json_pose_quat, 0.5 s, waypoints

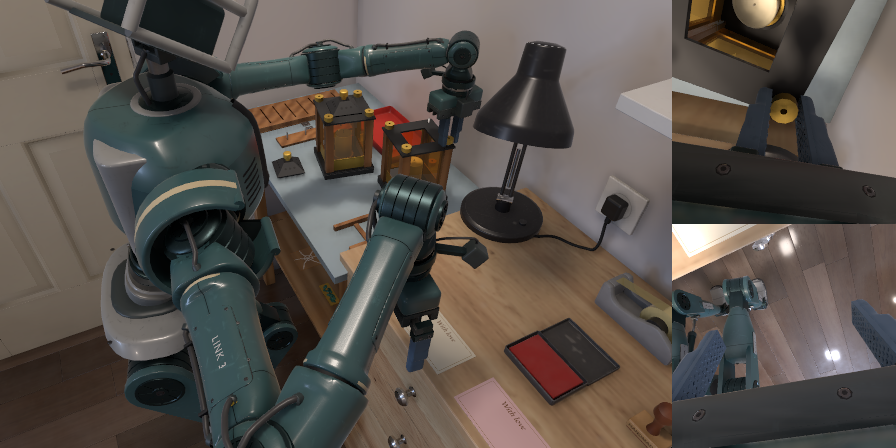R 269 -349 1033, 0 -1 -100, 0 -100 1, 110. L 609 153 962, 0 -1 -100, 99 17 0, 22. Base. Camera 64 -730 1597, 22 71 -67, 95 -30 0
{"right": {"position": [0.269, -0.349, 1.033], "rotation": [0.003, 1.000, 0.001, -0.002], "gripper": 0.110}, "left": {"position": [0.609, 0.153, 0.962], "rotation": [0.001, 0.646, 0.763, -0.004], "gripper": 0.022}, "base": [0.000, 0.000, 0.000]}

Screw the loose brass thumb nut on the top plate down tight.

{"right": {"rotation": [0.000, 1.000, 0.000, 0.000]}, "left": {"rotation": [0.001, 0.965, 0.262, -0.002], "gripper": 0.017}}
